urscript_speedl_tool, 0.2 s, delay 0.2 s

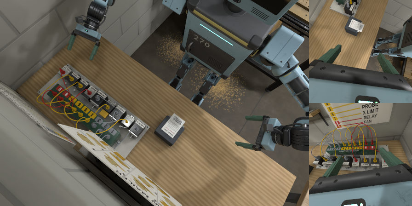R -295 891 558, -38 43 -82, -91 0 41, 110. L 422 802 168, -53 81 27, 47 1 88, 110. Base. Camera 1140, 7 94 33, 100 -7 0

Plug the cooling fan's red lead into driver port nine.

halt
